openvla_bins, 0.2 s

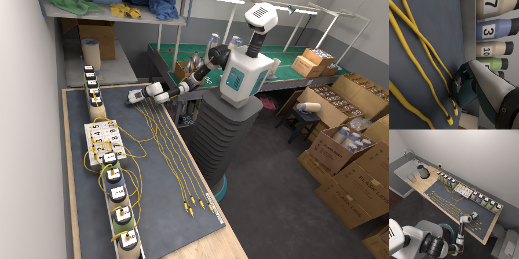R -421 -179 1306, -56 13 82, -76 31 -57, 0, tips 17 37 104, 19 60 105, 6 44 65, -10 41 58, -21 40 53. Base. Camera 870, 21 -70 -68

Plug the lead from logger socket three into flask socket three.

128 123 122 128 128 128 0 128 128 128 128 128 128 128 128 128 128 128 128 128 128 128 128 128 128
